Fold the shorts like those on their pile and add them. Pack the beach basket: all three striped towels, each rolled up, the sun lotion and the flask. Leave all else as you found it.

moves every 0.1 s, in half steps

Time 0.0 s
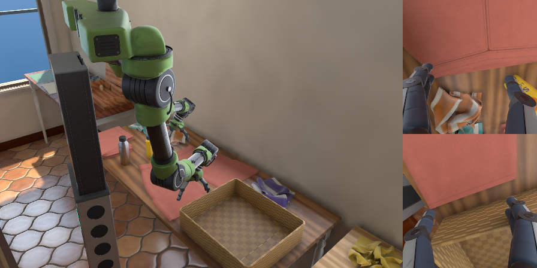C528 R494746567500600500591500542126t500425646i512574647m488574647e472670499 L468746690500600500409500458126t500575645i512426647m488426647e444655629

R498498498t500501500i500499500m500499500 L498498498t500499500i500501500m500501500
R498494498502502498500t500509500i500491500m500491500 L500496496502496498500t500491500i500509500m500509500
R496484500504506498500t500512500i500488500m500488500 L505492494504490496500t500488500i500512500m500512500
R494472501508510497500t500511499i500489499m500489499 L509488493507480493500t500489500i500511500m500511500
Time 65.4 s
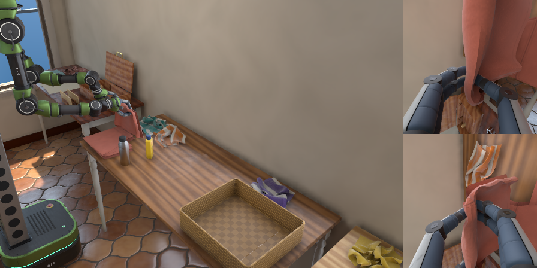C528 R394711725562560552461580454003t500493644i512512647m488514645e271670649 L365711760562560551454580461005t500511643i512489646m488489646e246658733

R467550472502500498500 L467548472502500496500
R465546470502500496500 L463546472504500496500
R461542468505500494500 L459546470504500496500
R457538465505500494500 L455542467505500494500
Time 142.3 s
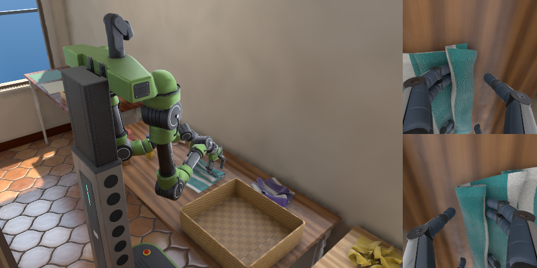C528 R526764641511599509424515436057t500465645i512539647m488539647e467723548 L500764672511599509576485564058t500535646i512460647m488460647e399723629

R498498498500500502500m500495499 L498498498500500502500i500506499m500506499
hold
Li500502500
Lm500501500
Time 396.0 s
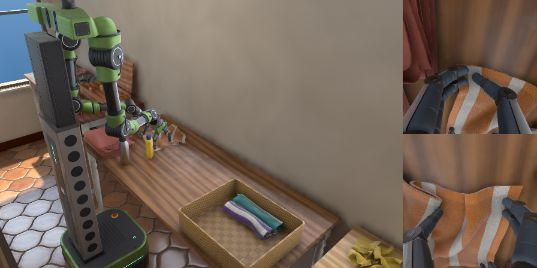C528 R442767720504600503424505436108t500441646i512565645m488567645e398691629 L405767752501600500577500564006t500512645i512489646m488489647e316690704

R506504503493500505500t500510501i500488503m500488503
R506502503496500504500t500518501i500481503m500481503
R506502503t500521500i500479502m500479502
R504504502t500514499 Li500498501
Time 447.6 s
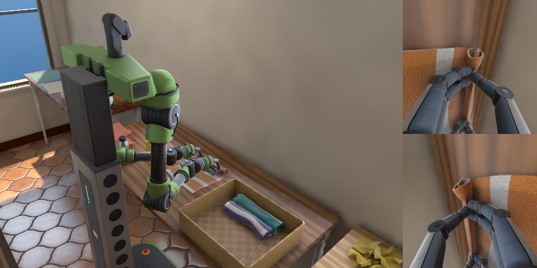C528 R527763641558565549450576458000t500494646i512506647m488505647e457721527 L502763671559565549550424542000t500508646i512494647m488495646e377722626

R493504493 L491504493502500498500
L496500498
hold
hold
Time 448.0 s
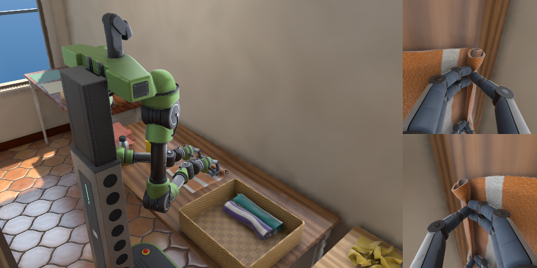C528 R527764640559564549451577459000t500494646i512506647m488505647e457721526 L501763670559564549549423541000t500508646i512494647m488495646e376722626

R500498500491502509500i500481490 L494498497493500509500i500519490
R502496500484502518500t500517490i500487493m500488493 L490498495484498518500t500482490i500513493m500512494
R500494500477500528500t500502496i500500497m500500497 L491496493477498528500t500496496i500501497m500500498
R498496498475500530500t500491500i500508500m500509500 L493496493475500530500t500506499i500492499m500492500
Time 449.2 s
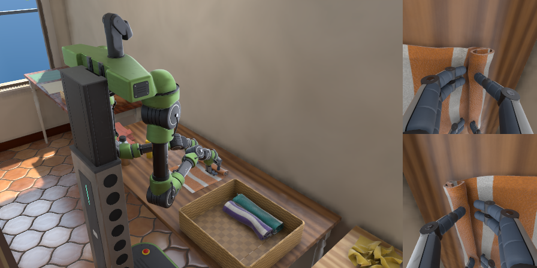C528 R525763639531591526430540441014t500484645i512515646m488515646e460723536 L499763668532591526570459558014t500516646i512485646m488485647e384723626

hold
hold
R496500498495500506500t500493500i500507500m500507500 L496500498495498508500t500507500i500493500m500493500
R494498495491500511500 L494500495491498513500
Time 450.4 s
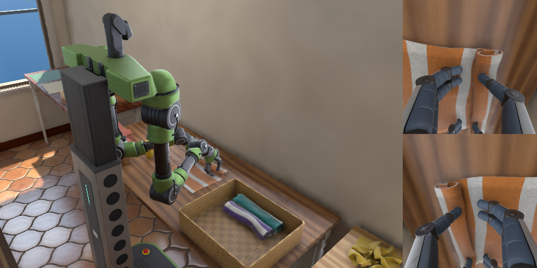C528 R523764637517598513425521437028t500477646i512522646m488522646e462723542 L496764666517598514575478563028t500523646i512478646m488478647e390723627

hold
hold
R500490500i500501500 L498490498i500499500m500499500
R500480500 L496480498
R502466502 L496468498498500500500
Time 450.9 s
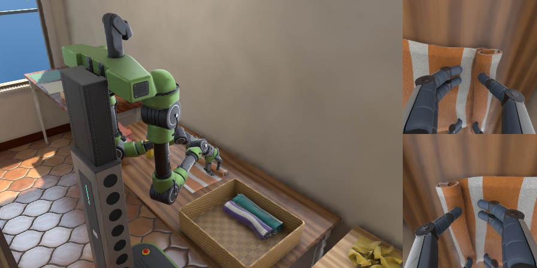C528 R523762637517598513425522437028t500477646i512522647m488522646e462723542 L496762666517598514575478563029t500523646i512478647m488477647e390723627

R502462502498500502500 L498462498498500502500
R507464507493500507500 L504464502493500507500
R517472514488500515500 L513472509488500515500
R528480523484500520500 L526480521484500520500
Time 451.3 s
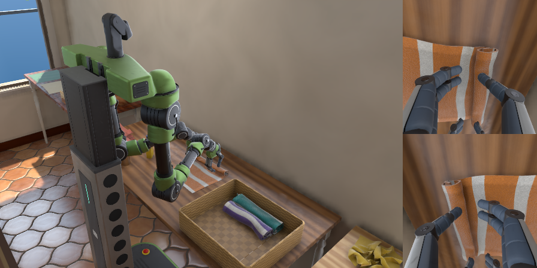C528 R524757638514598511424517437028t500477646i512522647m488522646e464723546 L497757666514598511575482564029t500523646i512477647m488477647e394723628

R537486530481500524500 L537486530479500524500
R541490534479500526500 L541488534479500526500
R541492534477500526500 L541492534477500526500
R535498530477500528500 L535500532477500528500
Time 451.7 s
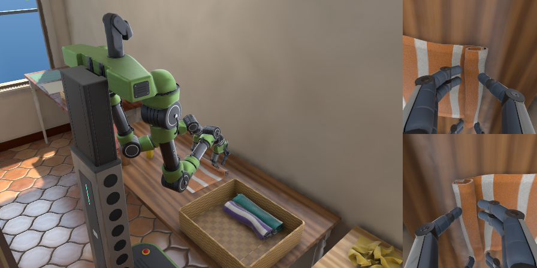C528 R531756644498600498423497436028t500477646i512522647m488522646e473721560 L503755672498600498576503564029t500523646i512477647m488477647e410721633

R531504525477500528500 L531506527477500528500
R524510519479500526500 L524510521479500526500
R517512514484500520500 L517510514484500520500
R509508507489500513500 L507506507489500513500
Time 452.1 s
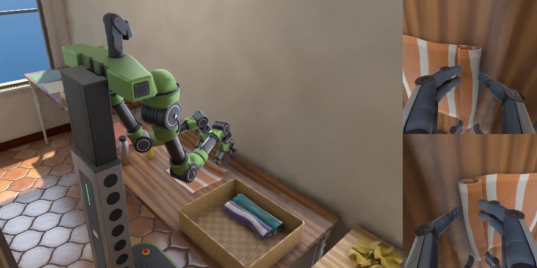C528 R535757647484598486425479437028t500477646i512522647m488522646e482717572 L507757675484598487575521563029t500523646i512477647m488477647e423717640

L502502502
hold
hold
R498498500
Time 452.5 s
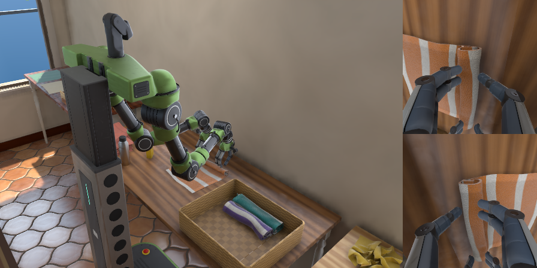C528 R535758647482597484425476438028t500477646i512522647m488522646e484715574 L507757675482597485574523563029t500523646i512477647m488477647e425716641

hold
hold
R498504500 L500504500
R498508500 L500510500
R500516500500500502500 L502518500500500502500
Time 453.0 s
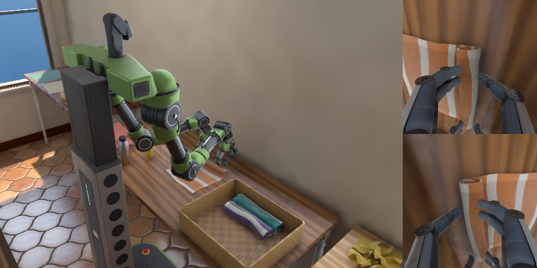C528 R535758647482597484425476438028t500477646i512522647m488522646e484715574 L508758675482597485574523563029t500523646i512477647m488477647e425716641

R502522500 L502522502498500502500
R504528502498500504500 L504526502498500504500
R504528502 L504526504
R502524502 L504524502498500502500
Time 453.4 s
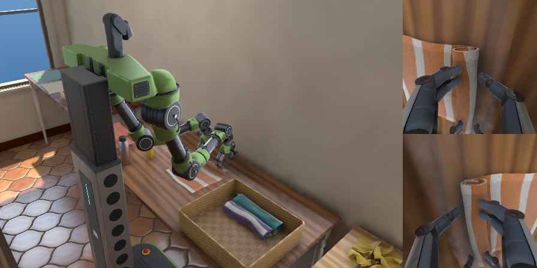C528 R535762648481597484426475438028t500477646i512522647m488522646e485715575 L508762676481597484574525562029t500523646i512477647m488477647e426715641

R500520500498500502500 L502520502
R500516500 L500516500
R498512500 L500514500
R498508500
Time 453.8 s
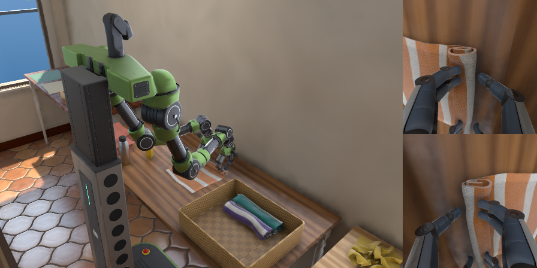C528 R536765648480596482426473438028t500477646i512523647m488522646e485715576 L509765676480597483574526562029t500523646i512477647m488477647e427715642

hold
Rm500501500
Rt500499500
R500500498 Lt500501500
Li500501500m500501499
R498500498t500505500i500495500m500496500 L498500498500500502500t500495500i500505500m500506500
R496500498500500502500 L496500498498500502500m500505500
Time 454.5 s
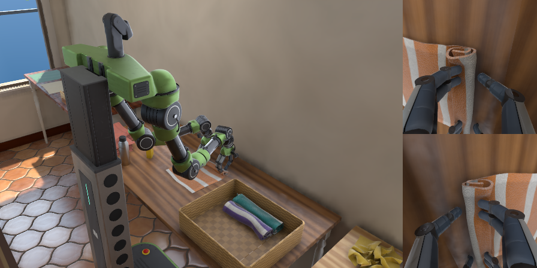C528 R536766648480596482426473438028t500478645i512522647m488522646e485715576 L509766676480597483574526562028t500522645i512478647m488478647e427715642

R494500495t500505500i500495500m500496500 L494500497t500495500i500505500m500505500
R494500495498500502500t500505500i500495500m500495500 L494500495498500502500t500495500i500505500m500506500
R494500495t500505500i500495500 L494500495t500495500i500505500
R494500495500500500500t500505500i500494500m500495500 L492500495t500495500i500505500m500506500
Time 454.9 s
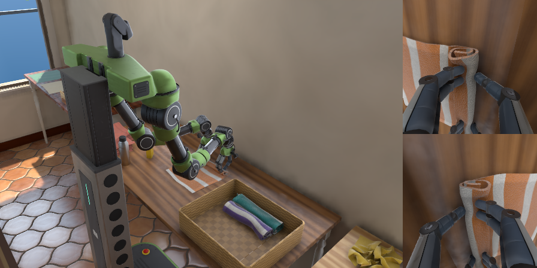C528 R535766647479596482426472438018t500483645i512518647m488518647e485715576 L508766676479596482573528562018t500517645i512482647m488482647e427715642

R494498495502500496500t500505500i500494500m500495500 L492500495502500496500t500495500i500506500m500507500
R494498495507500493500t500505500i500494499m500495500 L492498495507500493500t500495500i500506500m500507499
R493496493509500489500t500506500i500493499m500494500 L493496493511500489500t500494500i500506500m500508499
R491494493514500485500t500506499i500493499m500494499 L491494493514500485500t500493499i500507499m500508499
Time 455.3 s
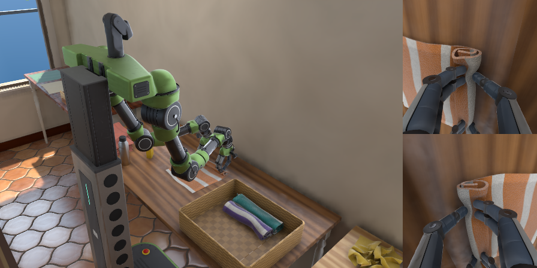C528 R534766647481597484426475438009t500488646i512514647m488514647e483716573 L508765675482597484574524563010t500513646i512486648m488486648e425716641

R493494493512500485500t500507499i500493499m500494499 L491496493512500485500t500499499i500508499m500508499
Rt500503499i500493499m500493499 Li500508499m500504498
Ri500493499 L496500498505502494500i500508499
Ri500493499m500493499 Li500508499
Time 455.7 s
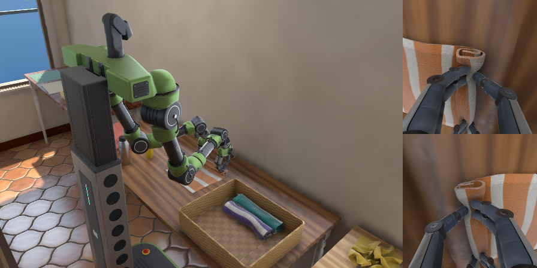C528 R534765646487599489424483437005t500488647i512510648m488512648e480718570 L507765674488599489575516564007t500514646i512491648m488488648e420718638

Ri500492499m500493499 Li500508499
Rt500505498i500497499m500497499 Lt500493497i500507497m500506498
Rt500514494i500490495m500490496 Lt500483493i500514493m500513495
Rt500523488i500483491m500483492 Lt500475487i500520489m500520491
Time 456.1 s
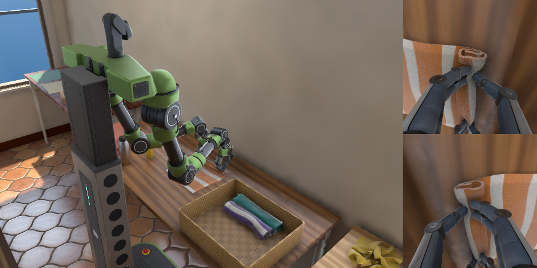C528 R534765646488599489424483437004t500488647i512508648m488510648e480718569 L507765675488599490576516563004t500512646i512494648m488489647e420718638

Rt500528484i500478488m500478489 Lt500475487i500520489m500521490
Ri500479489 Lm500519491
Rt500525486m500480490
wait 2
R498498498505500492500 L498498498505500494500
R498494498511500487500 L496494498509500489500
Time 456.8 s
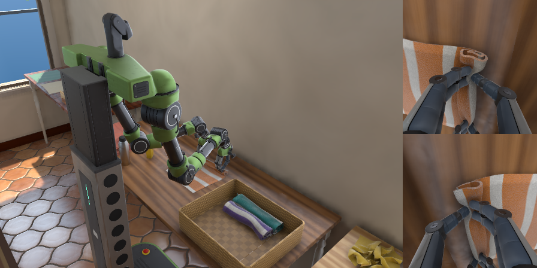C528 R534765646488599489424484437000t500491645i512507647m488509647e480718569 L507765675489599490576515563000t500511645i512494647m488492646e420718638

R494490495518500478500 L494490495518500480500
R493486493523500472500 L491486493523500472500
R491484491527500469500 L489484493527500469500
R491482491528500467500 L489482493528500467500
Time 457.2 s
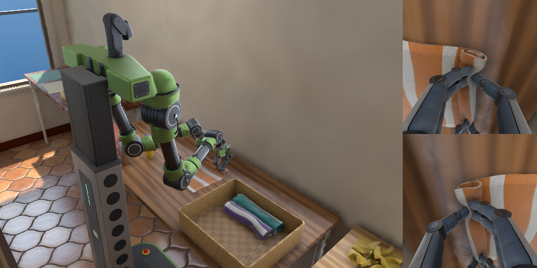C528 R533763646501600501423502436000t500491645i512507647m488508647e474721561 L506763674502600501577498564000t500511645i512495647m488493646e411721634

R489484491528500465500i500480490 L491484493528500465500
R489484489528500465500 L491484493528500465500
R487488489528500465500 L489488491530500465500
R487488487530500467500 L489488491530500465500
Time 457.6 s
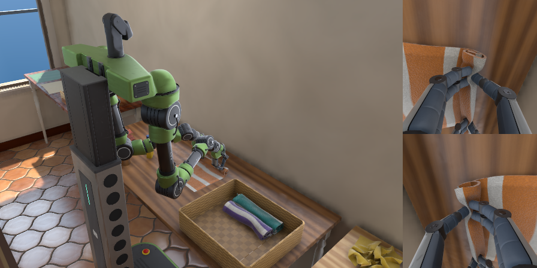C528 R532760645521596516426526438000t500491645i512506647m488508646e466723550 L505760673521596517574473562000t500511645i512495646m488494645e398723629

R485492486530500467500 L485492488530500465500
R482494484530500465500 L483496488528500467500
R476498479528500465500 L480498484528500467500t500477487
R472500477528500465500 L476500481528500467500
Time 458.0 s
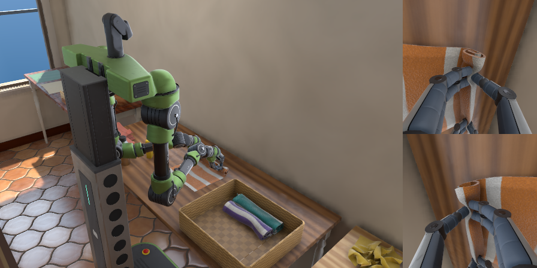C528 R530759643536588530432547444000t500491645i512506647m488508646e460723537 L504759672536588530568453557000t500511645i512496646m488494645e386723626

R469502473528500467500 L470502477530500465500
R467504472528498467500 L469502475528500467500
R465504472523498472500 L469504473523500472500
R467506472518498480500 L471506473516502480500
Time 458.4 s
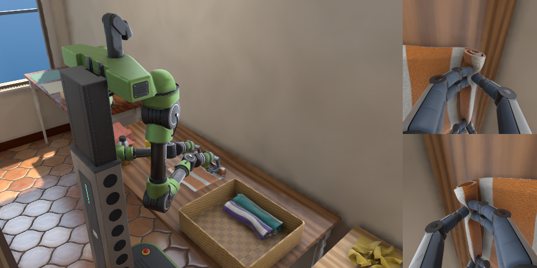C528 R525759639553573543444568453000t500491646i512506646m488507646e457721526 L499759668552573544556432547000t500511645i512496646m488495645e375722625

R467512472512500485500 L470512475512502485500
R469516473509500489500 L472516477509500487500
R472518477507500491500 L474518479509500491500
R478516482507500493500 L480514484507500493500
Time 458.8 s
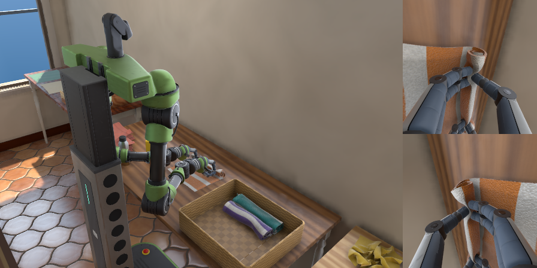C528 R520761635558566548449575457000t500491646i512506646m488507646e456720519 L495761665558566548550425542000t500511645i512496646m488495645e369720626

R485510488 L487510489
hold
hold
L498500500
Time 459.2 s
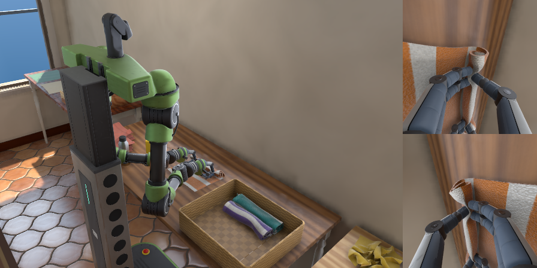C528 R518763633559564549451577459000t500491646i512505646m488507646e457719518 L494763663559564549549423541000t500511645i512496646m488495645e368720627

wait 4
L498500500
R500500498
hold
L498500500
hold
hold
R498498498491500511500t500523488i500484492m500484493 L496498500491498511500t500479489i500515493m500512494
R496498496482502522500t500511494i500494496m500494497 L494498497482498522500t500489495i500505497m500504498
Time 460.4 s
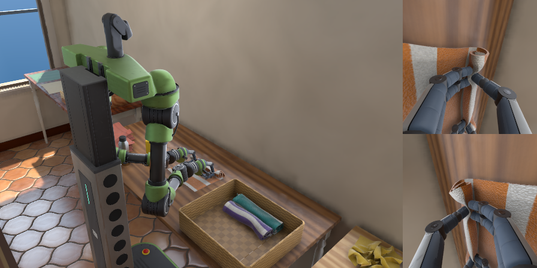C528 R518763633559564549451576459000t500491646i512505646m488507646e457719518 L493763663559564549549423541000t500511645i512496646m488495645e368720627

R494496495475500530500t500498499i500505500m500504500 L494496495475498530500t500501499i500493500m500494501
R493496493472500533500t500493500i500509501m500508501 L492496495472500533500t500505501i500489501m500491502
R493496493470500533500t500493500i500509500m500507500 L492496495470500533500t500506501i500489501m500492502
R492496495472500533500t500494500m500506500 L495496493472502533500t500505501i500493501m500494501
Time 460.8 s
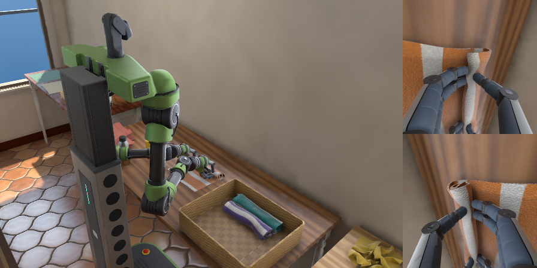C528 R518763632546581537438559449011t500485645i512513647m488514647e456720520 L492763663545581538561441552012t500515646i512487647m488486647e370721626

R492498499479498524500t500498500i500502500m500502500 L497498494479502524500t500502500i500498500m500498500
hold
Rt500501500m500499500 Lt500499500
L498498498m500501500
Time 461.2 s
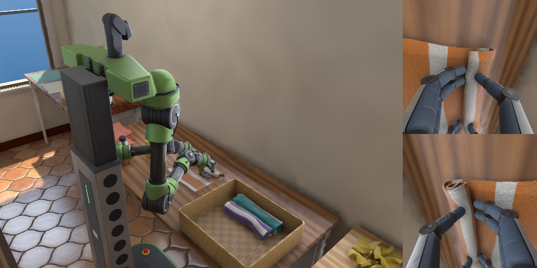C528 R517763632537588530432547443015t500483645i512515647m488516647e456721523 L491763662536588530567453557016t500517646i512484647m488484647e373721625

R498498498 L498498498t500499500
hold
hold
hold
R496500498495500506500t500496500i500504500m500505500 L496500498495500506500t500504500i500497500m500496500
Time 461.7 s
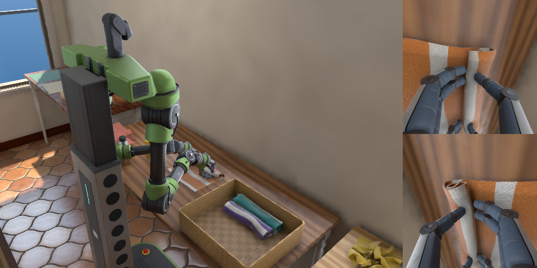C528 R516763632537588530432547443014t500484645i512515647m488515646e456721523 L491763662536588530567453557015t500516646i512484647m488485647e373721625

R494498495491500511500t500493500i500507500m500507500 L492498495491500511500t500507500i500493500m500492500
R493498493488500517500 L493498493486500515500m500493500
R491498493486500519500 L491498491486500517500
R491500491484500518500 L491500491486500519500
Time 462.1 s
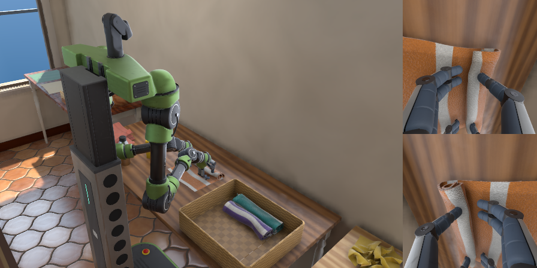C528 R515763631529593524429537441028t500477645i512522647m488522646e457721526 L490763661529593524571462560028t500523646i512478647m488478647e375722625

R491498493486500517500m500501500 L491498493486500517500
R492498495489500511500 L494498495489500513500
hold
hold
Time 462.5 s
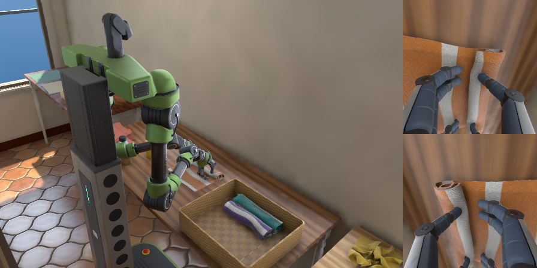C528 R514763630523596518427529439028t500477645i512522647m488522647e457722529 L489763660523596519573470562029t500523646i512477647m488478647e378722625

hold
L498498498
hold
R498492498500500502500t500497500i500503500m500503500 L498492498t500503500i500497500m500497500
R498482500498500504500 L496482498498500504500
R500470502495500508500m500502500 L496470498495500506500i500498500
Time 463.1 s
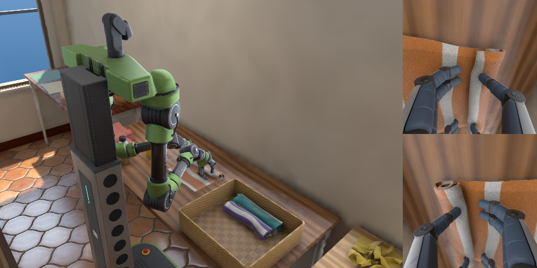C528 R514762630522596518426528439032t500475645i512524647m488524647e457722529 L489762660522596518573471562033t500525646i512476647m488476647e379722625

R502460504493500509500 L496460500491500509500
R507458507488500515500 L502460504488500515500
R515466512484500518500 L511466511484500518500
R526476523482500522500 L524476521482500522500
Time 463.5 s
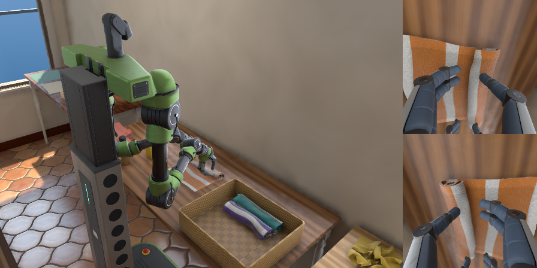C528 R515756631515598512425519437034t500474645i512525647m488525647e460723535 L489757660515598513575480563034t500526646i512475647m488475647e384723626

R537484532479500524500 L537484530479500524500
R544488539479500526500 L546488537479500526500
R546490539477500526500 L548490539479500526500
R543496535477500528500 L542496537477500528500
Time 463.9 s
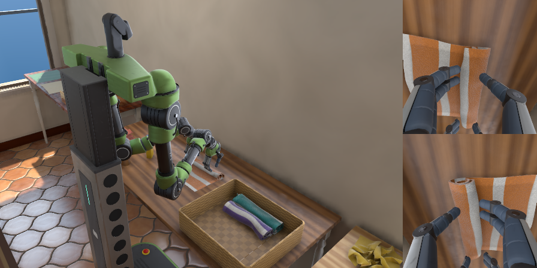C528 R521755636501600501423501436034t500474645i512525647m488525647e467723552 L495755665501600501576498565034t500526646i512475647m488475647e401723630

R537502530475500530500 L535502530475500530500
R528508523475500530500 L528508525475500530500
R520510516477500526500 L520510518477500526500
R511510509484500518500 L513510511484500518500
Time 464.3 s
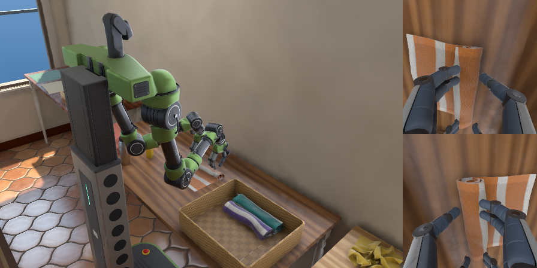C528 R526756640485598486425480437034t500474645i512525647m488525647e477719566 L500756670485598487575520563034t500526646i512475647m488475647e417719637

L506506505491500511500
hold
R498498498
hold
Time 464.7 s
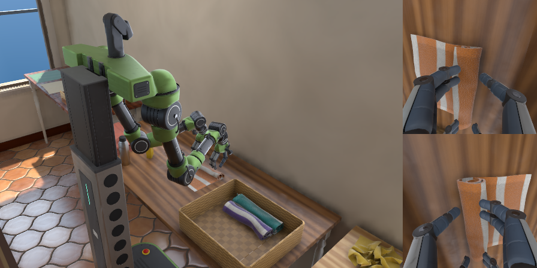C528 R527757641480597483426474438034t500474645i512525647m488525647e479718569 L501757670480597483574526562034t500526646i512475647m488475647e420718639

hold
R500500500
R502500502 L500498502 B499500500
R504498504 L504498504 B497500500
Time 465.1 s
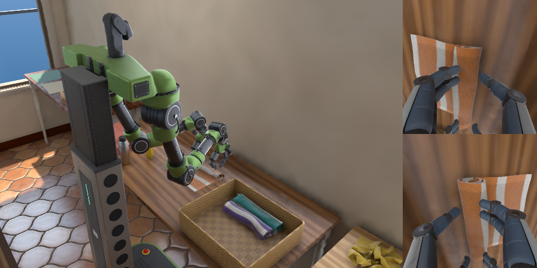C528 R527757641480597483426474438034t500474645i512525647m488525647e479718569 L501757670480597483574526562034t500526646i512475647m488475647e420718639

R507498509 L507498509 B494499500
R511498513 L511498513 B491499500
R514498518 L512498515 B489498499
R518498520 L516498520 B488498499
